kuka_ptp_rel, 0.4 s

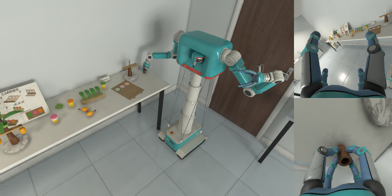R joints -26 22 37 94 28 -71 62, 144 -655 38, 16 -24 -96, -19 -96 21, 25, tips 0 -19 123, 19 0 123, 0 20 123, -20 0 123. L joints -19 35 80 124 -48 95 -110, 188 468 522, 72 -69 -13, -66 -73 21, 126, tips 0 73 123, 73 0 123, 0 -73 123, -73 0 123. Torso joints 625. Base. Camera 1326 840 1163, -49 -60 -64, -78 62 2

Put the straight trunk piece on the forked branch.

R: PTP_REL {A1 -0.93, A2 0.74, A3 0.90, A4 3.56, A5 0.99, A6 -3.16, A7 0.74}
R: GRIP(10.6)
